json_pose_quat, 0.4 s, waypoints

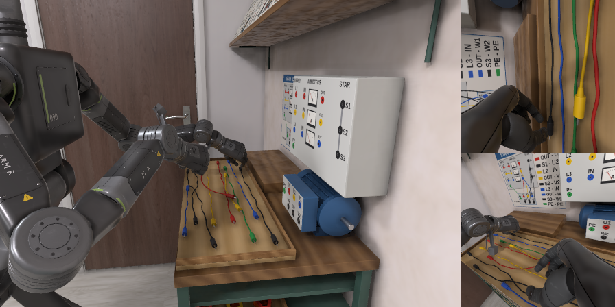R 384 59 153, -19 72 -67, 97 25 0, 14, tips 15 27 125, 15 67 125, 6 44 75, -10 40 66, -21 39 60. L 575 370 44, 32 61 -72, -85 52 6, 2, tips 15 -34 124, 16 -58 125, 6 -44 74, -10 -40 66, -21 -39 60. Base. Camera 415 -754 418, 11 96 -28, 99 -11 -1
{"right": {"position": [0.384, 0.059, 0.153], "rotation": [0.323, -0.558, -0.723, -0.249], "gripper": 0.014, "thumb": [0.015, 0.027, 0.125], "index": [0.015, 0.067, 0.125], "middle": [0.006, 0.044, 0.075], "ring": [-0.010, 0.040, 0.066], "little": [-0.021, 0.039, 0.060]}, "left": {"position": [0.575, 0.370, 0.044], "rotation": [0.310, -0.443, 0.816, 0.205], "gripper": 0.002, "thumb": [0.015, -0.034, 0.124], "index": [0.016, -0.058, 0.125], "middle": [0.006, -0.044, 0.074], "ring": [-0.010, -0.040, 0.066], "little": [-0.021, -0.039, 0.060]}, "base": [0.000, 0.000, 0.000]}

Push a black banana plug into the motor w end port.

{"right": {"thumb": [0.015, 0.026, 0.125], "middle": [0.007, 0.044, 0.075], "ring": [-0.010, 0.040, 0.067], "little": [-0.021, 0.039, 0.059]}, "left": {"position": [0.578, 0.365, 0.038], "rotation": [0.318, -0.306, 0.878, 0.184], "gripper": 0.004, "thumb": [0.015, -0.033, 0.125], "index": [0.015, -0.060, 0.126], "middle": [0.006, -0.044, 0.075], "ring": [-0.010, -0.041, 0.066], "little": [-0.022, -0.039, 0.060]}}
